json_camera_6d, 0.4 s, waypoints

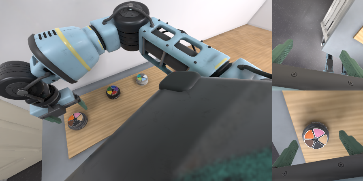R -271 97 384, 0 58 81, 83 -46 33, 96. L -386 262 123, 1 59 81, 70 -58 42, 110. Base. Head -46 54. Camera 1251, 0 -58 -81
{"right": {"position": [-0.271, 0.097, 0.384], "rotation": [-0.561, -0.673, 0.482, 0.828, -0.456, 0.328], "gripper": 0.096}, "left": {"position": [-0.386, 0.262, 0.123], "rotation": [-0.718, -0.562, 0.411, 0.697, -0.584, 0.417], "gripper": 0.110}, "base": [0.000, 0.000, 0.000], "head": [-0.800, 0.949]}

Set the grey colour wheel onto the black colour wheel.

{"right": {"position": [-0.271, 0.101, 0.381], "rotation": [0.192, -0.798, 0.572, 0.981, 0.156, -0.111], "gripper": 0.096}, "left": {"position": [-0.386, 0.262, 0.123], "rotation": [-0.718, -0.562, 0.411, 0.697, -0.584, 0.417], "gripper": 0.110}, "base": [0.000, 0.000, 0.000], "head": [-0.799, 0.948]}
